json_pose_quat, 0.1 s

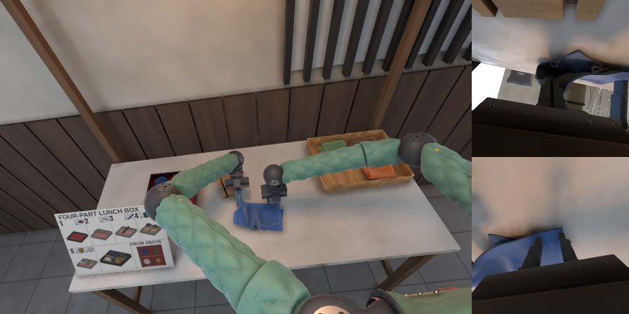R 680 247 836, -1 0 -100, 0 -100 0, 33. L 675 406 860, -82 0 -57, 0 -100 0, 3. Base. Camera 46 353 1878, 67 4 -74, -6 -99 -10
{"right": {"position": [0.680, 0.247, 0.836], "rotation": [0.000, 1.000, 0.000, -0.004], "gripper": 0.033}, "left": {"position": [0.675, 0.406, 0.860], "rotation": [0.001, 0.886, 0.000, -0.464], "gripper": 0.003}, "base": [0.000, 0.000, 0.000]}

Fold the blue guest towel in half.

{"right": {"position": [0.683, 0.245, 0.819], "rotation": [0.001, 1.000, 0.000, -0.003]}, "left": {"position": [0.675, 0.402, 0.857], "gripper": 0.000}}
